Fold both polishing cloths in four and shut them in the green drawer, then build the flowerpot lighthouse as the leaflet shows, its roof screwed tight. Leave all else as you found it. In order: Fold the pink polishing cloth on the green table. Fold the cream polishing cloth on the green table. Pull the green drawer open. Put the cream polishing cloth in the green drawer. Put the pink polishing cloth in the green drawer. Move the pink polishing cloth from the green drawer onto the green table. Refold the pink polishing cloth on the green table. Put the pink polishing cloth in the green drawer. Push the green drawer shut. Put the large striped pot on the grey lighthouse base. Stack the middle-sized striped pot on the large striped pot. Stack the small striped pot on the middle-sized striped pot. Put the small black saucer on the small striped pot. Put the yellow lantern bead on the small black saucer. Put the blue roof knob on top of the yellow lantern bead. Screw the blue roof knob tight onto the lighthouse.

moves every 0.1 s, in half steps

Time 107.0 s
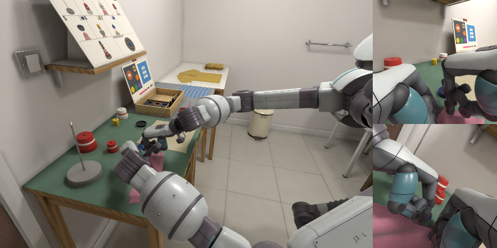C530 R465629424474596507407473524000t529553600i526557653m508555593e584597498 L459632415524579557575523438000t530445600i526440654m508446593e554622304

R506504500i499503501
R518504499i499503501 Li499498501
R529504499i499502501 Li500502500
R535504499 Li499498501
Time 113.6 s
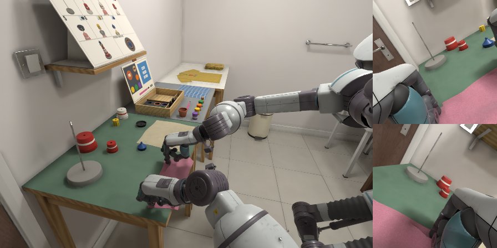C530 R489629411472596506407471523000t529554600i525563655m508555593e589606500 L480631357476595517591529471000t530445600i526440654m508446593e584611249

R543508491i501494498 L533508492i500503499
R537506493 L529508493
R526506495i501495498 L517508496
L508508498
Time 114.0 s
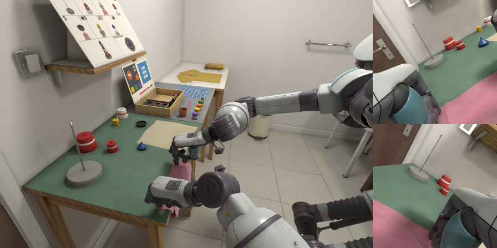C530 R497629409472596506407471523000t529554600i526559653m508555593e590608501 L485631355476595517591529471000t530445600i526440654m508446593e588609246

Ri500497499 Li500504498
Ri500498500
hold
Li500504499
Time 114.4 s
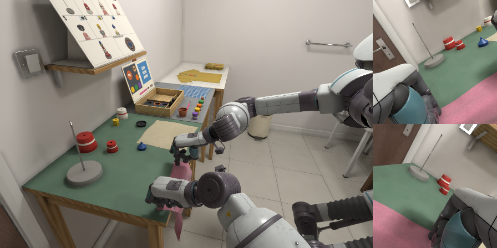C530 R498629409473596506407472523000t529554600i526558653m508555593e590608501 L486631355476596517591528471000t530445600i526442653m508446593e588609245

Ri500499500 Li501505499
Li500504499
Li500501499
Ri500499500 Li500500499
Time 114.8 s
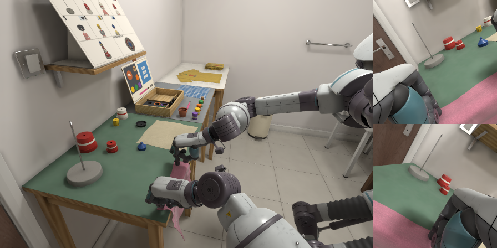C530 R497629409473596506407472523000t529554600i526558653m508555593e590608501 L486631355476596517592528471000t530446600i526442653m508446593e588609245

hold
Ri500501500 Li500502499
Li500504499
Li501506498
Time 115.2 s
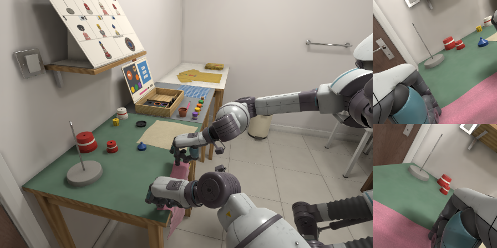C530 R498629409473596506407472523000t529553600i526558653m508555593e590608501 L486631355476596517591528471000t530445600i526442652m508446593e588609245

Ri499502501 Li501507497
Li501506497
Li501506498
hold
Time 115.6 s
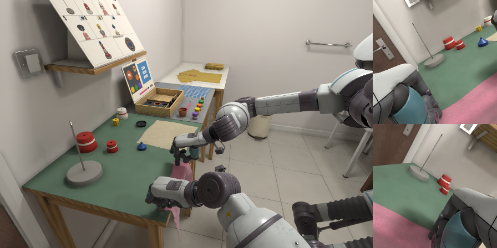C530 R498629409473596506407472523000t529554600i526559653m508555593e590608501 L486631355476596517592528471000t530445600i527448650m508446593e588609245

Li501504498
Ri499502501 Li501503498
R498506500 Li500503498
Li499499500
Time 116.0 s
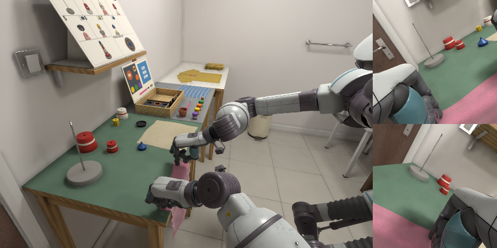C530 R498629409473596506407472523000t529554600i526559653m508555593e590608501 L486631355476596517592528471000t530446600i528449650m508446593e588609245

hold
hold
hold
Ri499502501 Li500501500
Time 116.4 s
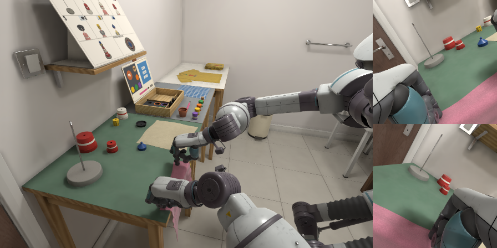C530 R498629409473596506407472523000t529554600i526559653m508555593e590608501 L486631355476596517592528471000t530445600i527448650m508446593e588609245

hold
Ri500501500
Ri500501500
hold
